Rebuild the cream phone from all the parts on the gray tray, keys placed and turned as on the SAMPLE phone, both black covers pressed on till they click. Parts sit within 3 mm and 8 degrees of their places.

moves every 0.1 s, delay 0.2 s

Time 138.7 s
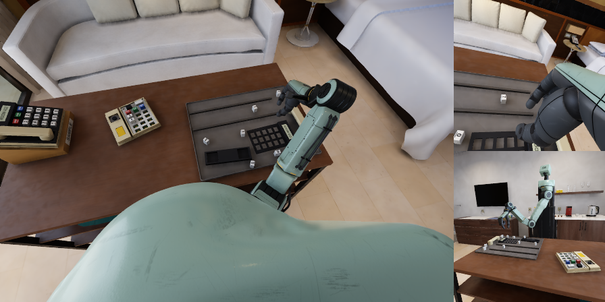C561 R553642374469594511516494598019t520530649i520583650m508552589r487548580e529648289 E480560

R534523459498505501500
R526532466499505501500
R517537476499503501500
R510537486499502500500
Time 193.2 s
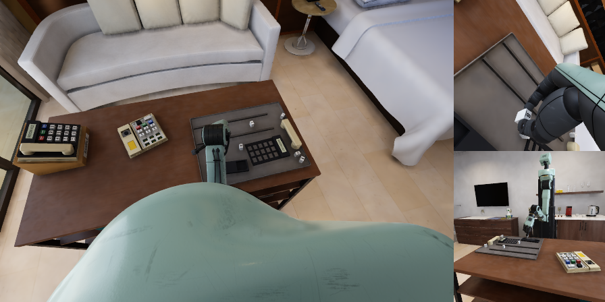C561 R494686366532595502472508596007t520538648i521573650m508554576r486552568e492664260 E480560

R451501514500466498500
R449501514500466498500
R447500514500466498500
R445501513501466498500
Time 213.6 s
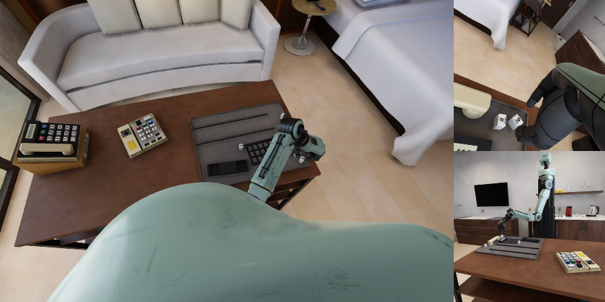C561 R588695354504600500600496503023t519527648i520585650m508552589r487548580e512658277 E480560

R501500500500473500500
R500500500501473500500
R500500499501472501500
R501500499501473501500
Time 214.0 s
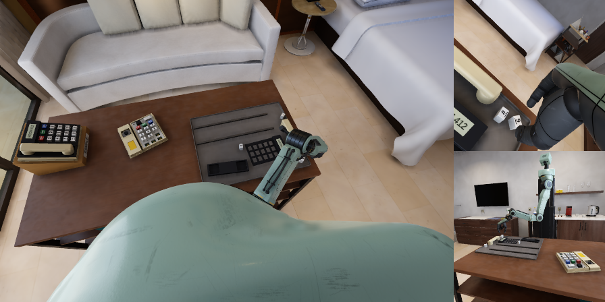C561 R588695354505600501590495544023t519527648i520585650m508552589r487548580e511661269 E480560

R501500500501476500500
R501500500501479500500
R500500500500482501500
R500501499500486501500
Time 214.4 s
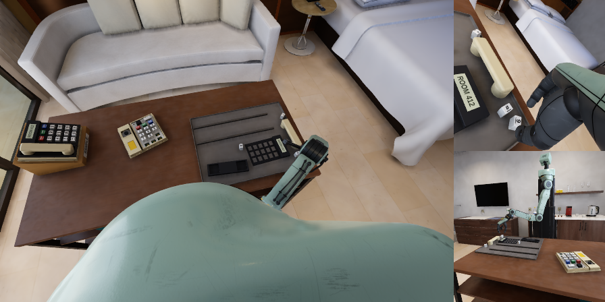C561 R588695354504600503564495576023t519527648i520585650m508552589r487548580e513661266 E480560

R500504500500491500500
R500506500500495500500
R500505500
hold
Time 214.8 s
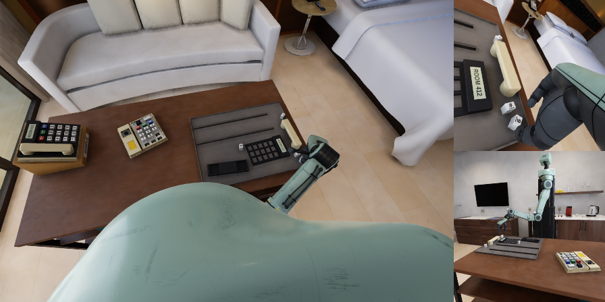C561 R588695354503600504546495589023t519527648i520585650m508552589r487548580e516660266 E480560

hold
hold
R500509500t500503500i500498500
R500518500t500507500i500494500
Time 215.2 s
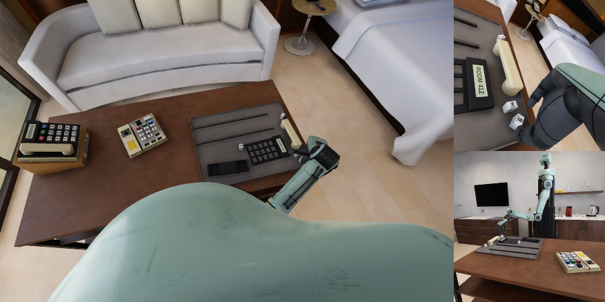C561 R588697354502600504545495589023t519527648i520585650m508552589r487548580e516660266 E480560

R500518500t500510500i501491500
R500512500t500510500i501490500
R500506500t500502500i500497500r500500499
Rt500498500r500501500
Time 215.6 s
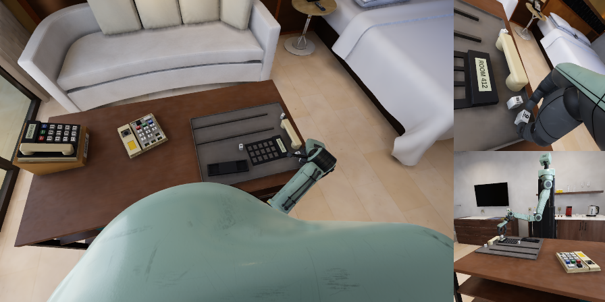C561 R589703354502600504545496589012t519534648i521579650m508552589r487548580e515661265 E480560

Rt500501499i500498499
Rt501507498i501492498m500500498r500500498
Rt501512497i502488497m500500496r500500496
hold
